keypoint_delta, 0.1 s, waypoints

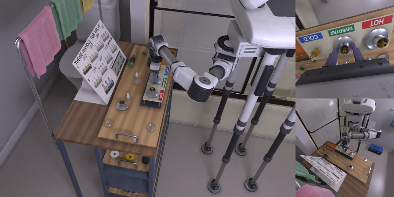R 60 994 1124, 1 100 0, -19 0 -98, 44. Camera 1096, 1 72 69, 100 -2 0

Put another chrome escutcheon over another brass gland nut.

R500500499499500498501500507
